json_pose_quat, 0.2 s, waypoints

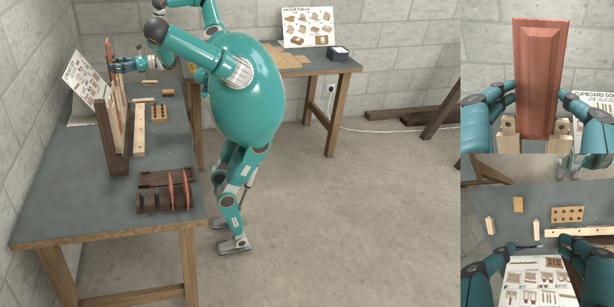R 338 -390 1077, 13 -2 -99, 0 100 -2, 68, tips 0 -43 145, 12 42 146, -12 42 146. L 529 -8 1145, 100 2 1, 2 -100 0, 64, tips 0 40 145, 12 -41 146, -12 -40 146. Base. Camera 325 1516 1703, -16 -81 -57, -98 19 1
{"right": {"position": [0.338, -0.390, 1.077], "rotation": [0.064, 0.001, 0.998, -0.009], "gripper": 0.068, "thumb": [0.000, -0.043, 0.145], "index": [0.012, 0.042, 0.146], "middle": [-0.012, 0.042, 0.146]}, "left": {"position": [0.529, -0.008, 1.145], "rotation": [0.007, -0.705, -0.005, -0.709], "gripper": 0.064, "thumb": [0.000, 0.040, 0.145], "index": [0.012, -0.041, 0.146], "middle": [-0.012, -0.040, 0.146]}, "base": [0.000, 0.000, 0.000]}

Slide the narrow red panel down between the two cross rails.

{"right": {"position": [0.335, -0.389, 1.078], "rotation": [0.056, 0.004, 0.998, -0.005]}, "left": {"position": [0.529, -0.009, 1.146], "gripper": 0.049, "thumb": [0.000, 0.009, 0.136], "index": [0.012, -0.016, 0.142], "middle": [-0.012, -0.016, 0.141]}}
